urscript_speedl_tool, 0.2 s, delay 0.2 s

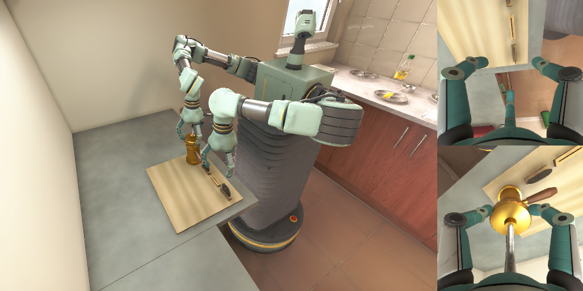R -104 528 732, -4 100 -2, -49 -4 -87, 68, tips 0 -41 146, 37 22 146, -36 21 146. L 20 499 530, 0 100 0, 58 0 81, 84, tips 0 50 146, 43 -25 146, -44 -24 146. Base. Camera 668, 1 61 79, 100 -2 0

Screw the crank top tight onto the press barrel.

speedl(in_tool([-0.002, 0.006, 0.007, 0.00, 0.00, 0.00]), a=5) # right
rq_move(160) # right
set_thumb([0.000, 0.000, 0.000]) # right
set_index([0.000, 0.000, 0.000]) # right
set_middle([0.000, 0.000, 0.000]) # right
speedl(in_tool([0.000, 0.000, 0.000, 0.00, 0.00, 0.00]), a=5) # left
rq_move(104) # left
set_thumb([0.000, 0.000, 0.000]) # left
set_index([0.000, 0.000, 0.000]) # left
set_middle([0.000, 0.000, 0.000]) # left
set_base([0.000, 0.000, 0.00])
